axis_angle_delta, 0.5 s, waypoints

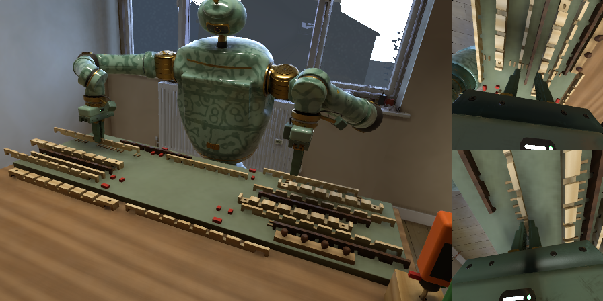R 446 -316 833, 0 1 -100, 100 0 0, 7. L 479 365 904, 0 0 -100, 100 0 0, 30. Base. Camera 1196 416 1231, -87 -30 -39, -36 93 8

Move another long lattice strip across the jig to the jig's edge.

right position: 0.0 -0.3 -2.2; rotation: -0.29 -0.37 -0.88 0.6; gripper: 0.0
left position: 0.0 0.0 0.0; rotation: -0.83 0.52 -0.20 0.1
base: 0.0 0.0 0.0
